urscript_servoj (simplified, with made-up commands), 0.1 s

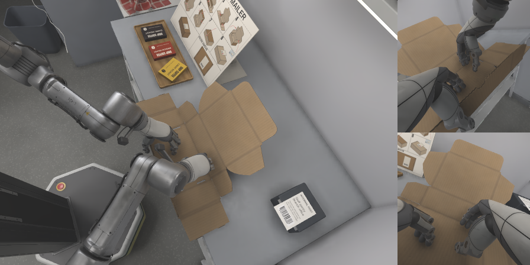R joints 1 15 -34 106 -1 -63 49, 512 -113 836, -2 26 -96, 100 -7 -4, 42, tips 14 22 134, 25 80 135, 6 80 135, -14 99 134. L joints 8 17 -58 106 -1 -62 51, 434 -24 823, -12 -20 -97, -94 32 5, 72, tips 11 -7 134, 25 -97 136, 7 -93 135, -11 -93 131. Torso joints 886. Base. Camera 362 -311 1622, 26 34 -90, 90 -42 10
right: servoj([0.0194, 0.2576, -0.6007, 1.8489, -0.0196, -1.1067, 0.8552])
right: rq_move(152)
right: set_thumb([0.014, 0.022, 0.134])
right: set_index([0.025, 0.080, 0.135])
right: set_middle([0.006, 0.080, 0.135])
right: set_ring([-0.014, 0.099, 0.134])
left: servoj([0.1406, 0.2993, -1.0115, 1.8444, -0.0141, -1.0842, 0.8937])
left: rq_move(78)
left: set_thumb([0.011, -0.007, 0.134])
left: set_index([0.025, -0.097, 0.136])
left: set_middle([0.007, -0.093, 0.135])
left: set_ring([-0.011, -0.093, 0.131])
set_torso([0.886])
set_base([0.000, 0.000, 0.0000])

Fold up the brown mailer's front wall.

right: servoj([0.0331, 0.2912, -0.5547, 1.9027, -0.0031, -1.2355, 0.8592])
right: rq_move(136)
right: set_thumb([0.014, 0.018, 0.134])
right: set_index([0.025, 0.083, 0.135])
right: set_middle([0.006, 0.083, 0.135])
right: set_ring([-0.012, 0.092, 0.133])
left: servoj([0.1533, 0.2980, -1.0124, 1.8149, 0.0405, -1.0795, 0.8844])
left: rq_move(69)
left: set_thumb([0.011, -0.007, 0.133])
left: set_middle([0.007, -0.101, 0.137])
left: set_ring([-0.012, -0.101, 0.132])
set_base([0.000, 0.000, -0.0002])
